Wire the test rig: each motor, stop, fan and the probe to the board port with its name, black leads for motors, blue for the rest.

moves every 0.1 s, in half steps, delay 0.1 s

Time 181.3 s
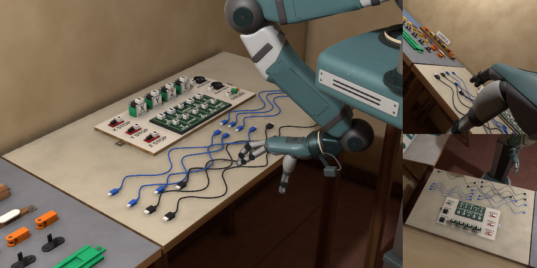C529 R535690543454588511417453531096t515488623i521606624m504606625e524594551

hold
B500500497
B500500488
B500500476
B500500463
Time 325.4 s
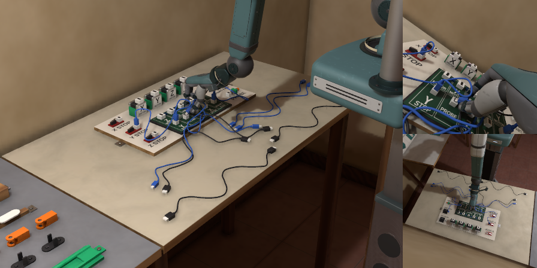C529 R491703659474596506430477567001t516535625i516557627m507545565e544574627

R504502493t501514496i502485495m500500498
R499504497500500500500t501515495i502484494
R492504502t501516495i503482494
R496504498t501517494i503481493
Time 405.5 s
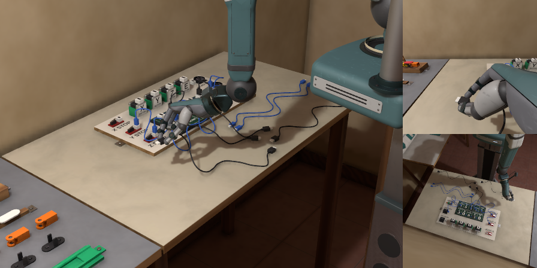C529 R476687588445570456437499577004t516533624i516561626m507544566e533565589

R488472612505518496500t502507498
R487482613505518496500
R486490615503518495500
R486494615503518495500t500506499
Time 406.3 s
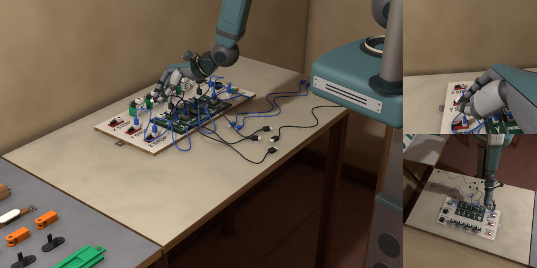C529 R469680633441576473458499591004t517533625i515561626m507544566e542559610

R489530605503512495500t501513496i502488496m500500498
R494560583502510496500i502487496
R497588553503506499500
R499594527
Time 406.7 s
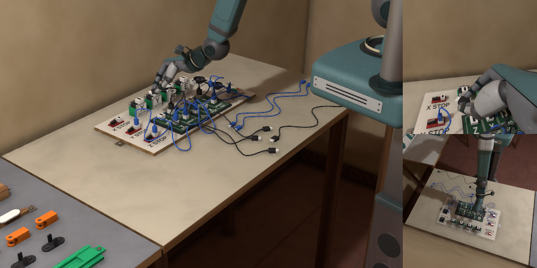C529 R467686653441578479466499594004t517533624i516560626m507545564e542567619

R502576513
R501552507
R497536501500500500500t501511497i501489496
R494528499t500507498i500492498
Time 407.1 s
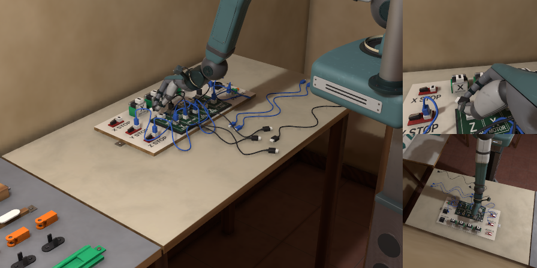C529 R466701657441578481467498594004t517534624i516560626m507545563e539582623

R494522499t500506498i500494498m500500501
R496518500
R498516499i501493498m500500502
R501516498
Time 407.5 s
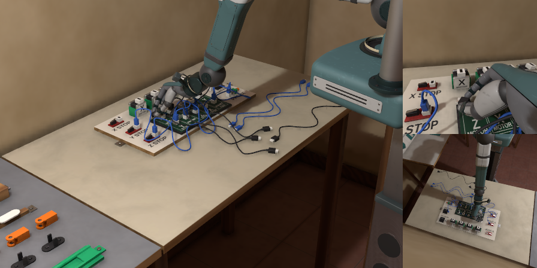C529 R465706657441578480467498594005t517533624i515561626m507545564e538587623

R503516499t498508498i501491498
Rt498509498i501490497m500500499
R503506499t498510497i502489496
R503500499t498512497i502488496m500500498
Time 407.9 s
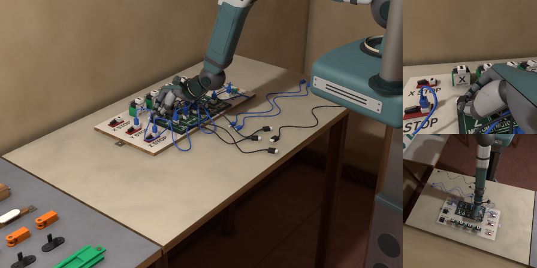C529 R465708657441578480467498594004t518533624i515560626m507545565e538589623

R503488499i502487496
R508474498505496496500t499512496
R518460496514488491500
R522460498521480486500t500511496i502488496
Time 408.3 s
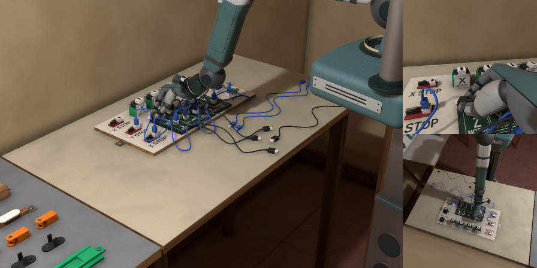C529 R465706657442579481466498594004t516533625i515560626m507545563e538586623

R515474501526476482500t499508498i501492498
R507488504526476482500t499506498i501493498m500500501
R504494505524476481500m500500502
R503494506524476481500
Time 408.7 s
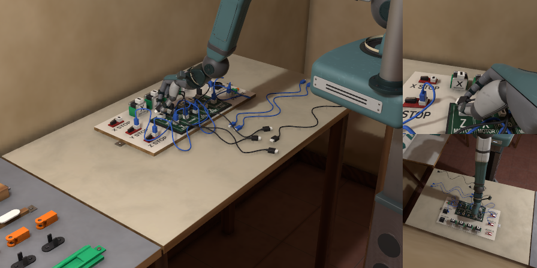C529 R469701657454588487451488586005t516533624i515560626m507545563e540579623

R503494506526476482500
R504498505525476484500
R504500505523478487500
R505500503518484492500
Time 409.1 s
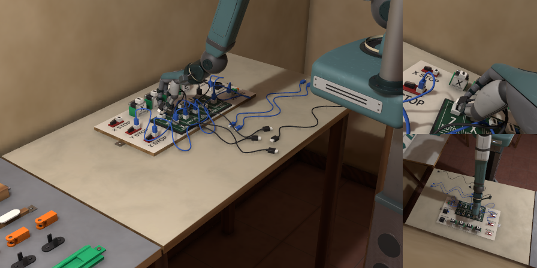C529 R471700659467594496435481574005t515532624i515560626m507545565e540577623

hold
hold
hold
R498504499t500508498m500500501
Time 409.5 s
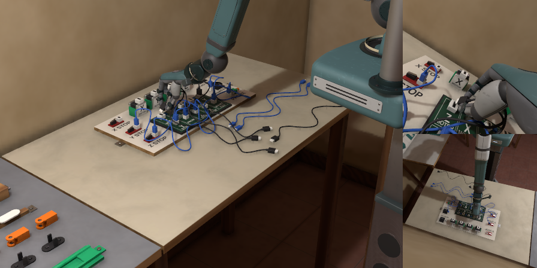C529 R471700659471596501429478567005t515532624i515560626m507545565e540577623

R497508501
R498512504i501492498
R502514505
R510512498
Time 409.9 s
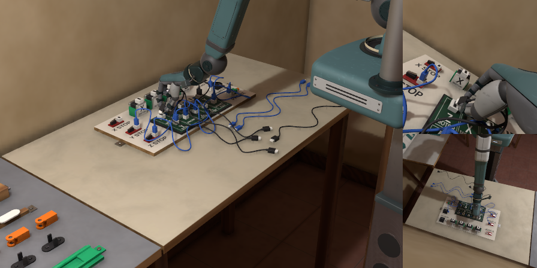C529 R471702660471596501430478567005t515533624i515560626m507545566e540578623

R511506492
R502502496t501509498m500500499
R491500504t500508498
R497502501t501509498i502490497
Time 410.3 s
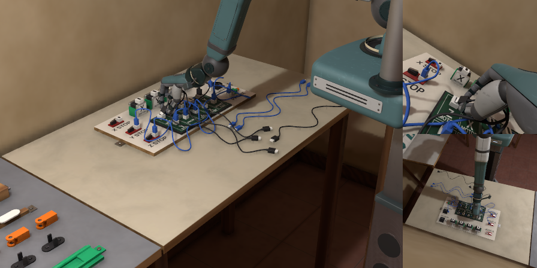C529 R472703659471596501430478568004t515533624i515561626m507545565e540579623

R504502493t501510497i502489496m500500499
R499502497t501512497i502488496m500500498
R492502502t501513496i502486495
R496504498t501514496i502485495
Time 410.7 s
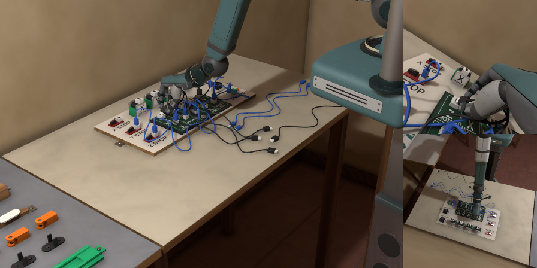C529 R472703659471596501430478567004t515533624i516560626m507545564e540579623

R505504491500498500500t502515496
R502504492
R496504498
R492504498495500493500
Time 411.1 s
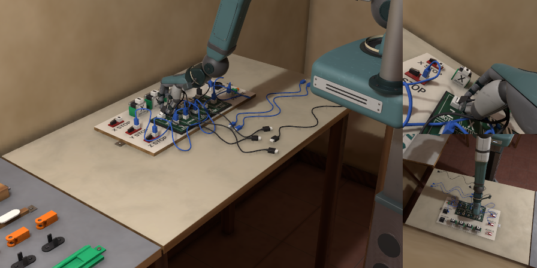C529 R472703658470596501429477567003t515534625i515560626m507545563e540579623

R490502497491498486500
R487502495489498483500
R486502492489498483500
R487504491489498483500
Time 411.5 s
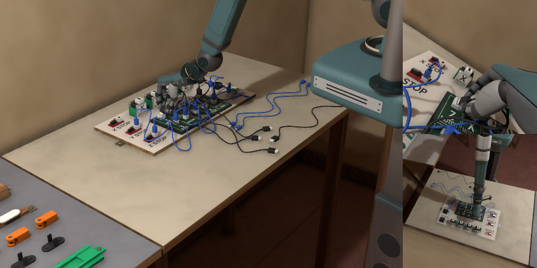C529 R471703658479598496427487568003t514534624i515560626m507545563e540578622

R487506491488500484500
R491506491487508495500
R496508491486516504500
R498508495495506502500
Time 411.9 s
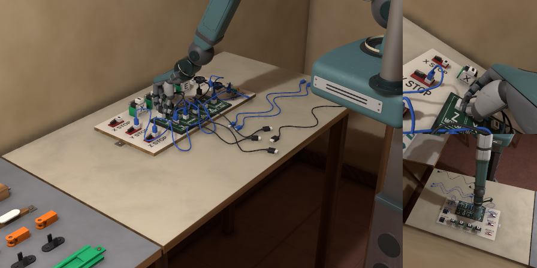C529 R469703657485598488429497570003t513534624i515560626m507545563e540577621

R496510498506492494500
R497510501505492496500
R499512502498502499500
hold
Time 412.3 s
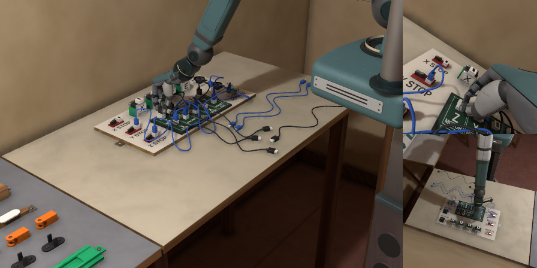C529 R469703657486598489428498570003t513534625i515560626m507545563e539578621

hold
hold
hold
R498510499504494497500t504525490i505475489m499500501
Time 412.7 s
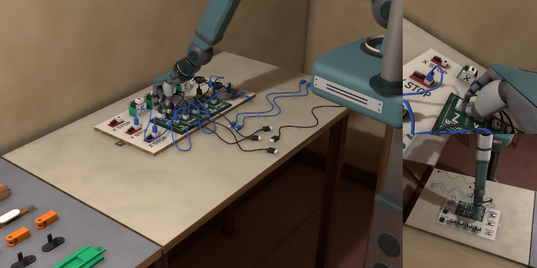C529 R469703657485598488429498571003t514534625i515560626m507545563e539578622

R498512499507488495500t506538481i508463480
R500514500508486493500t507542477i509460476
R501516498506490494500
R501518498498500499500m500500499
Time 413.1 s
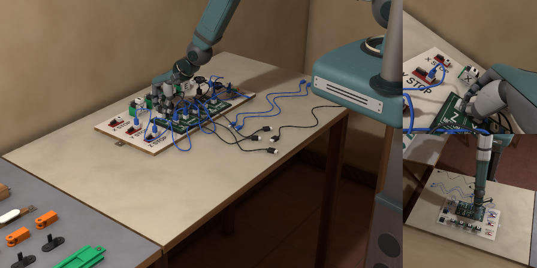C529 R469703657489599492424497565002t514535624i516559625m506545563e539578621

R501520498494510503500i509460475
R503524499497504501500
R503524499503492495500
R501526498503494495500
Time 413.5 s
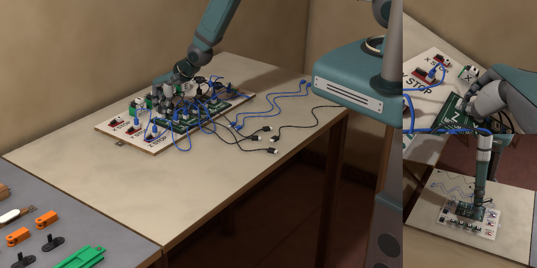C529 R469704657488599491425497567002t514535624i516559625m506545563e539579621

R501528498498502499500
hold
hold
hold
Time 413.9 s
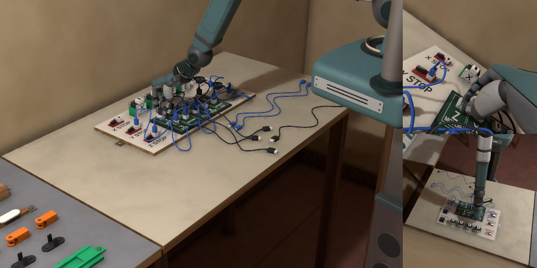C529 R469705657488599491425497566002t514535624i516559625m506545563e539580622

hold
R500512500498502499500t506538480i508463479m500500501
R500504500t503521491i504479491m500499505
R499498502498502499500t501500499i500500499m500499510
R500490500t501493500i499508500m500500507
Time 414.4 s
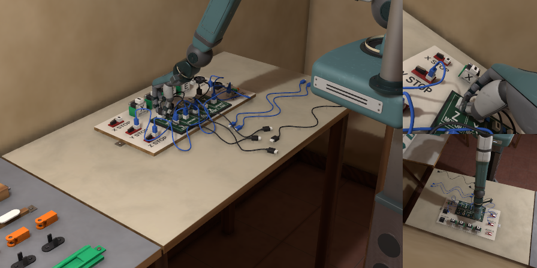C529 R469705657488599490426498567003t514534624i518559626m506544565e539580622

R498476499t501492500i497508500m500500508
R500458500t501492500i498508500
R504442502t500496500i499503500m500500503
R511426506t499500500i499500500
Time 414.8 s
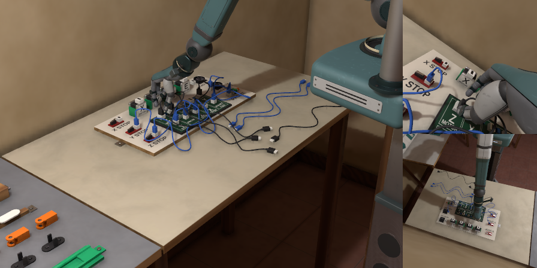C529 R469699657488599490426498567015t515526624i515568625m506543574e540576621

R523414512503500499500t500501500i500499500
R541410522506498497500i500499500
R564434537511498497500t500501500
R585464550514498494500
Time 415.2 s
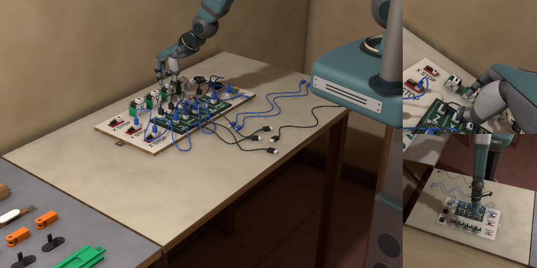C529 R475681661489599493426496567014t515526624i515567625m506544574e546561620

R597488556515498492500
R601496558515498492500
R603500557516500491500
R602502559516500491500
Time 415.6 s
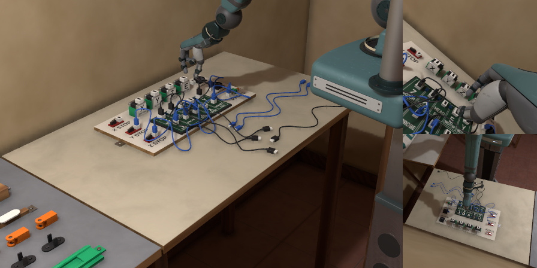C529 R494679672494600504425492565014t515527624i515567625m506544574e555553624

R601502561516500491500
R602502559515502490500
R602500559516502488500
R602500559516502488500
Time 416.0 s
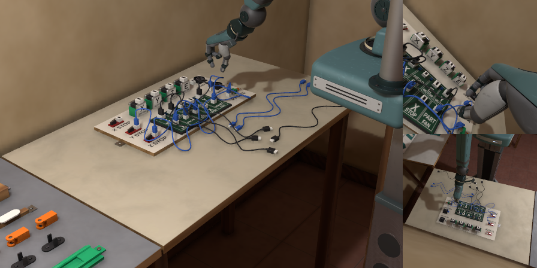C529 R515679684501599515425490565014t515527624i515567625m506544574e563550630

R602502559514502487500
R601502561514504487500
R602502559514504487500
R602504559515504485500
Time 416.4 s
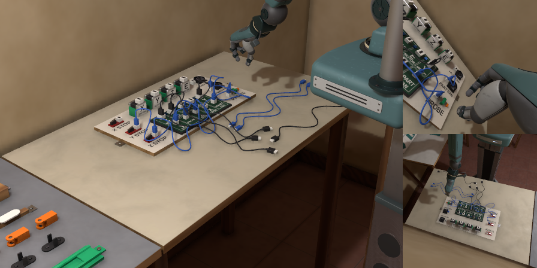C529 R535679696509596525425490565014t515527624i515567625m506544574e572549636

R602514559513504484500
R599524557513504484500
R595538555511504483500
R592550553510504485500
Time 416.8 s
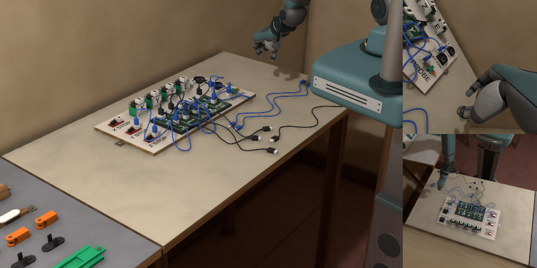C529 R555682708520592533426492566014t515527624i515567625m506544574e581552643

R590558552510504485500
R588558551510502485500
R588558551508502484500
R587556549508502484500
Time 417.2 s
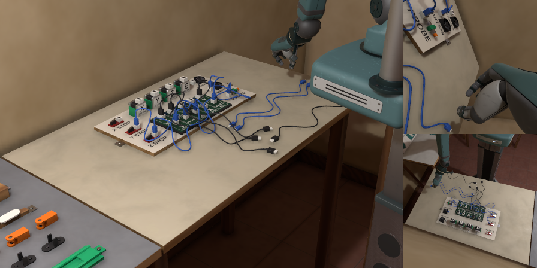C529 R573694719530587539426495567014t515527624i515567625m506544574e588563652

R577546543508502486500
R561534535507502488500
R535518519
R515506506
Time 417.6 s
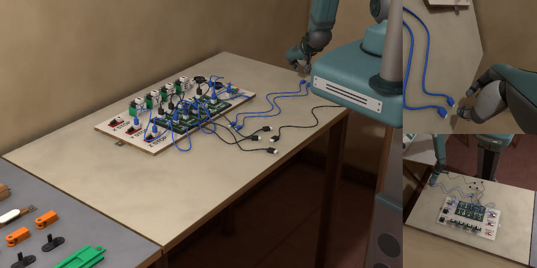C529 R588702727538582542427499568014t515527624i515567625m506544574e595573659

hold
hold
R495508502501498498500i500499500
R489516503501496498500t501506499i501493499m500500499
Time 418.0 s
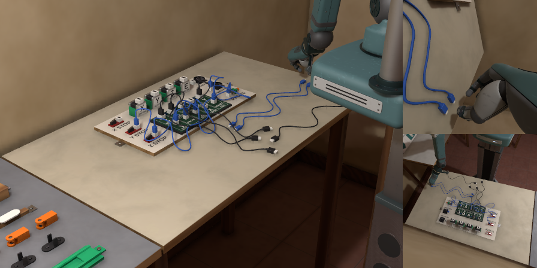C529 R588703727539582542427499568013t515527624i515567625m506544574e596574659

R485524503504494497500t500502500i500497500m500499500
R485530503504494497500t500508498i501491498m500500499
R492530507t500498500i500501500m500500501
R502528510t500507499i501492498m500500499
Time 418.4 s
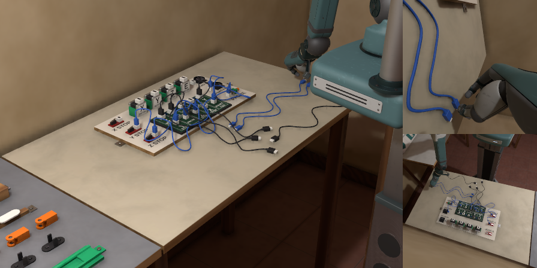C529 R586708728539580545425499566005t515532623i516561625m506543574e595579660

R507524513500502500500t500496501i499503501m500500501
R510524512t500504499i500495499m500500499
R505516507t500496501i499506501m500500501
R504510502
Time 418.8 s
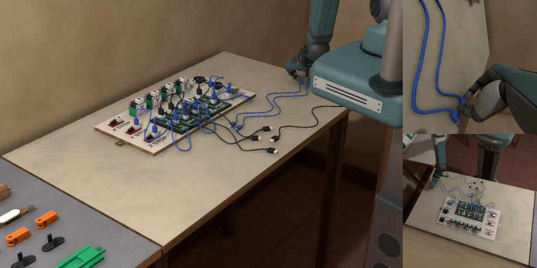C529 R587713731539580545425500566004t515533623i516559624m506543574e595585661

R500504500
Rt500497501
R500504500500500500500t500497501i500502501
hold
Rt501497501
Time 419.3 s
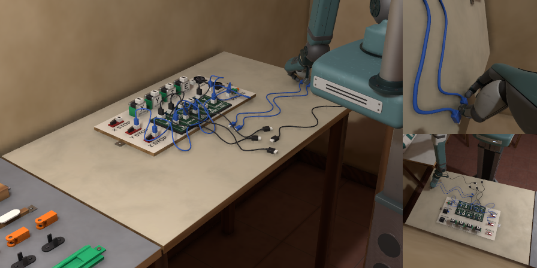C529 R587713731539580545425499566008t514530624i515563625m506543575e595586662

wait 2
Rt501505500i500496500
hold
Rt501506500i501495500
R501504498t501506500i501494500
